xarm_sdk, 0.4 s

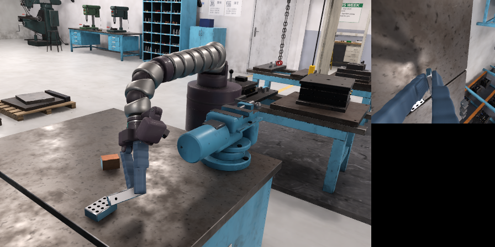R 864 294 901, 42 44 -80, 5 86 50, 11. Camera 1396 824 1371, -76 -55 -34, -60 80 5
arm.set_servo_cartesian([863.7, 293.6, 901.1, 147.8, 20.0, 164.7])
arm.set_gripper_position(83)

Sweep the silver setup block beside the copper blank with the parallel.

arm.set_servo_cartesian([864.3, 291.2, 887.0, 147.8, 20.0, 164.7])
arm.set_gripper_position(3)
